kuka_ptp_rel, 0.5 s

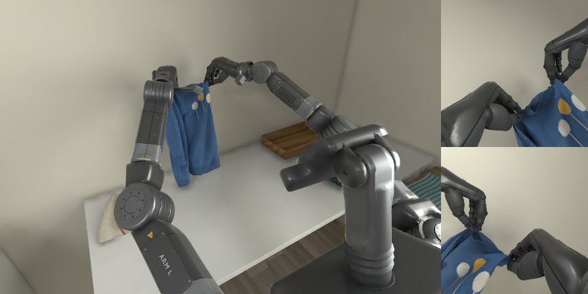R joints 123 13 -66 37 88 -35 -9, 830 -73 411, 65 37 -66, 57 33 75, 0, tips 14 36 125, 21 51 126, 3 51 128, -13 47 121, -28 49 110. L joints 121 13 -60 45 62 -38 12, 825 60 412, 70 -30 -65, -60 26 -76, 0, tips 15 -40 125, 21 -54 127, 3 -53 126, -12 -47 122, -28 -49 110. Torso joints 114. Base. Camera -15 298 675, 77 -37 -51, -46 -89 -5

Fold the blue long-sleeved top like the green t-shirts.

R: PTP_REL {A1 -0.23, A2 0.94, A3 -1.32, A4 1.78, A5 -0.24, A6 0.27, A7 1.63}
R: GRIP(0.5)
L: PTP_REL {A1 -0.39, A2 0.29, A3 -0.02, A4 0.79, A5 -0.46, A6 -0.59, A7 0.80}
